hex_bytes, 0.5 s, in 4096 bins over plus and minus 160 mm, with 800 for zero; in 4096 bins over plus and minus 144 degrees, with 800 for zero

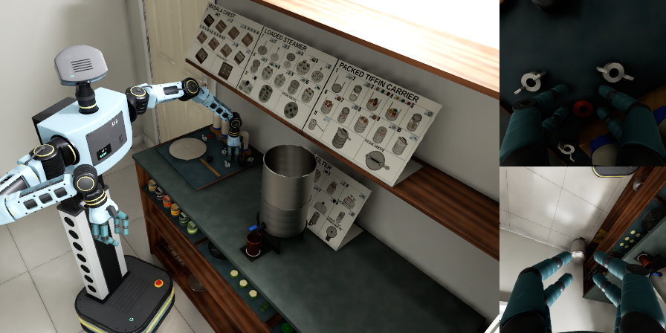R -377 959 836, 26 96 -12, 41 0 91, 30, tips 18 -23 131, 19 23 131, -19 23 131, -19 -24 131. L -36 1290 1723, -4 100 -1, -7 0 100, 42, tips 18 30 131, 19 -29 131, -19 -29 131, -19 30 131. Base. Camera 1317, 3 62 78, 100 -5 0

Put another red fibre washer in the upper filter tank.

800800800800800800BAD800800800800800800800800800800800800800800800800800800C72800788802800884801800874802800793801800800800
